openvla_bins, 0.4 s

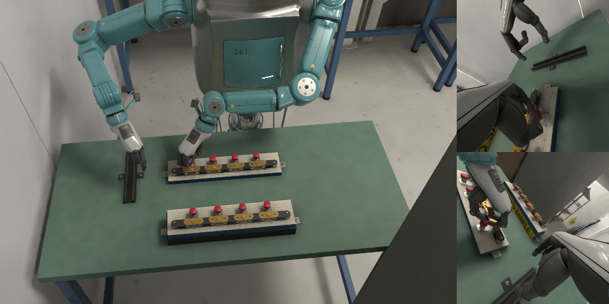R -282 21 1361, 1 63 77, 51 66 -55, 45, tips 15 5 125, 15 88 126, 7 43 74. L -122 32 1428, 0 63 78, 64 -60 49, 1, tips 17 -36 105, 19 -59 107, 6 -44 74. Base. Camera 1170, -1 -63 -78

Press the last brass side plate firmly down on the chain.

128 128 128 128 128 128 120 128 128 128 128 128 128 128 128 128 128 117 114 128 128 128 51 127 133 127 127 125 128 128 128 128 128 128 128
